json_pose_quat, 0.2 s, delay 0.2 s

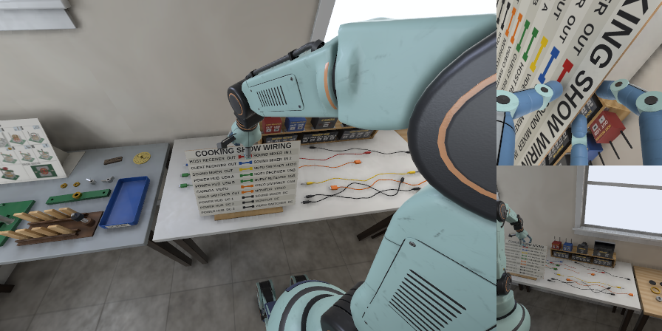R 477 151 275, 35 1 -94, 94 1 35, 40, tips 0 -28 147, 24 14 147, -24 14 147. Base. Head -8 51. Camera 48 199 696, 63 -9 -78, -14 -99 0
{"arm": {"position": [0.477, 0.151, 0.275], "rotation": [0.123, 0.693, 0.699, 0.126], "gripper": 0.040, "thumb": [0.000, -0.028, 0.147], "index": [0.024, 0.014, 0.147], "middle": [-0.024, 0.014, 0.147]}, "base": [0.000, 0.000, 0.000], "head": [-0.139, 0.887]}

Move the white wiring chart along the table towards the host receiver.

{"arm": {"position": [0.459, 0.151, 0.282], "rotation": [0.105, 0.696, 0.703, 0.106], "gripper": 0.027, "thumb": [0.000, -0.021, 0.147], "index": [0.018, 0.010, 0.147], "middle": [-0.018, 0.010, 0.147]}}
